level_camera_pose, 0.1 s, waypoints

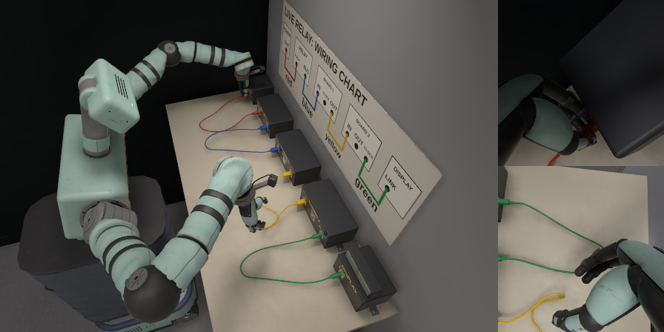R 32 732 454, 44 72 53, -16 65 -75, 46, tips 13 10 104, 17 69 105, 4 69 105. L -22 886 1181, 16 96 -22, 33 -27 -90, 6, tips 8 -29 104, 18 -47 106, 3 -47 106. Base. Camera 926, -1 76 65, 100 1 0
R508683363544572553484565425046t500500500i500500500m500500500 L494721545516596478533473410006t500500500i500500500m500500500 B500500500

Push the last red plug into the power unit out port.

R508683363544572554484565426047t500499500i500500499 L495721545516596477533473410010t500503500i499497500m500497500
